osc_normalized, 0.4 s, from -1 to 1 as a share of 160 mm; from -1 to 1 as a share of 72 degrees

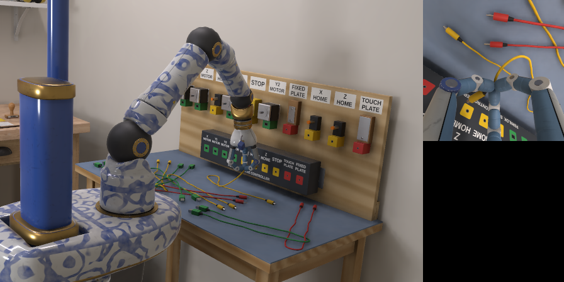R 586 95 87, 14 -4 -99, -18 98 -7, 1, tips 0 -7 133, 9 5 132, -7 5 134. Base. Camera -678 -1105 582, 66 72 -23, 75 -66 7

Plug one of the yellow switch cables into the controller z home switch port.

[0.193, 0.063, -0.095, -0.013, -0.014, 0.150, 1.00, 0.000, 0.000, 0.000, 0.000, 0.000, 0.000, 0.000, 0.000, 0.000, 0.000, 0.000, 0.000]
